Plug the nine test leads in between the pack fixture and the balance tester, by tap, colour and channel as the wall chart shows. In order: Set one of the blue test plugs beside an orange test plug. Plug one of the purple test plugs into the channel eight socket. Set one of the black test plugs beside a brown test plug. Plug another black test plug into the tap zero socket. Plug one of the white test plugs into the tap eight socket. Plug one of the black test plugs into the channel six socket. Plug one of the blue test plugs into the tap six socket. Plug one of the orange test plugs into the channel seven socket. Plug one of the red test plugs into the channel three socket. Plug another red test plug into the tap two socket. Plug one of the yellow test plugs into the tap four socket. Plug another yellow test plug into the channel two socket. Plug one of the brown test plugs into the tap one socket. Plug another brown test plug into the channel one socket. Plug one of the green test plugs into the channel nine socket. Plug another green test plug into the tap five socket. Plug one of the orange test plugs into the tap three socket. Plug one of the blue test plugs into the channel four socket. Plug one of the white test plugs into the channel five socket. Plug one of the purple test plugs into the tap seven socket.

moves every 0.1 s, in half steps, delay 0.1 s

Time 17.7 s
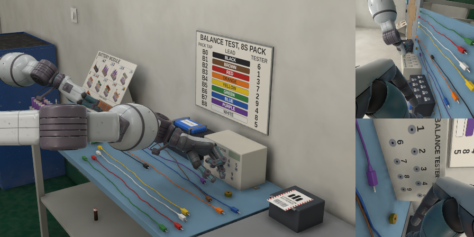C519 R528669619544562435586491550006t522539653i523577655m509555593e430600541 L420647721569561539445509583005t521460653i524424655m508445593e274618784

R459504601499508498500
R462516590499508498500
R470526575498506501500
R481530547e510516547
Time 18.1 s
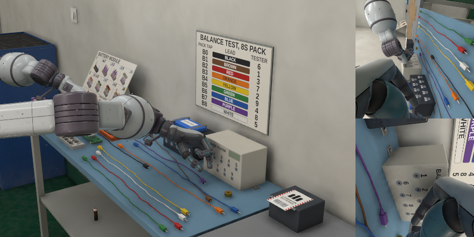C519 R521672636542561433588491546006t521539653i523577655m509555593e434599559 L420647722569561539445509583005t521460653i524424655m508445593e274618784

R491524522
R497514504
hold
hold
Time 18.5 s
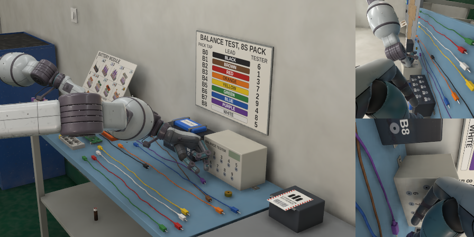C519 R519676638541561432588491546006t521539653i523577655m509555593e435601562 L420647721569561539445509583005t521460653i524424655m508445593e274618784

hold
R501514502
R503528501500498500500
R503534501
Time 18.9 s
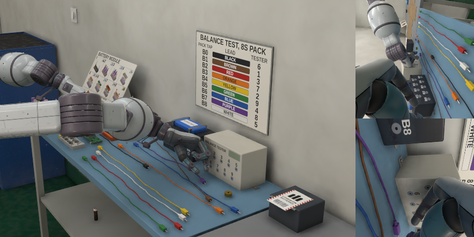C519 R520678638541561433588492546006t521539653i523577655m509555593e435602562 L420647721569561539445509583005t521460653i524424655m508445593e274618784

R500530500
R498522501
R500516500
R500514500
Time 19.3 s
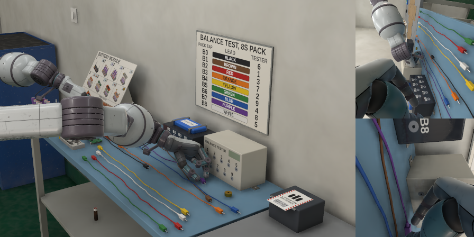C519 R520683639542561433588491547006t521539653i523577655m509555593e436604563 L420647721569561539445509583005t521460653i524424655m508445593e274618784

R500514500
R500510500
hold
Rt503500500
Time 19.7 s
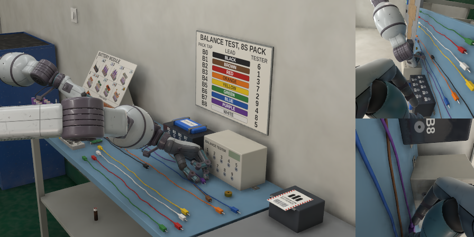C519 R519685639542561433588492547005t519540653i523577655m509555593e436605564 L420647721569561539445509583005t521460653i524424655m508445593e274618784

hold
Rt503502500i500498500
Rt503505500i501494500
Rt502505500
Rt502505500i501494500
Rt502501500i501497499
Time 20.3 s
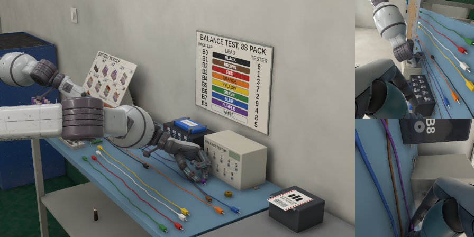C519 R520685639542561433588491547000t520543653i524573656m509555593e436605564 L420647721569561539445509583005t521460653i524424655m508445593e274618784

Rt503508498i502490497m500500498
Rt503516495i503483494m500499496
Rt504521492i504478491
Rm500500496
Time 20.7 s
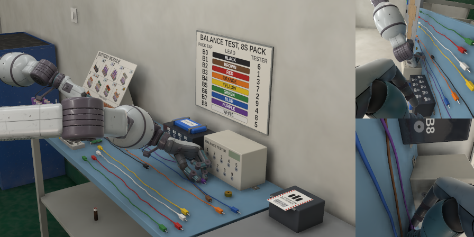C519 R520685639542561433588491547000t520545653i525571655m509554589e436605564 L420647721569561539445509583005t521460653i524424655m508445593e274618784

Rt503520493i503478491m500500496
R499504498m500500496
R502490495m500500496
R504474487
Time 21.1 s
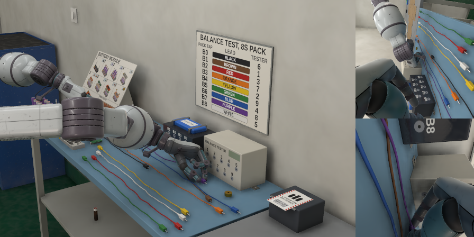C519 R520684638542561433588491547000t519545652i524570655m509554584e436604563 L420647721569561539445509583005t521460653i524424655m508445593e274618784

R512444474t505517494i503481493m500500496
R516424461500496500500t504511497i502488496m500500496e488474444
R518432455501484502500t504510498i502489497e483480421
R516456456501470502500m500501498e476486407
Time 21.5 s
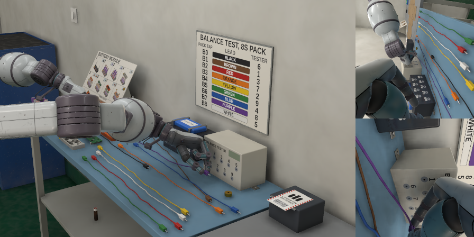C519 R524670630547561436584492554000t519544653i524570655m509554580e433600552 L420647721569561539445509583005t521460653i524424655m508445593e274618784

R514472462500464500500t504513496i502487496m500502499
R514480462500462500500t504516495i502485495
R515484463501462502500t504518494i503483494
R514492462501462502500t504519494i503481493
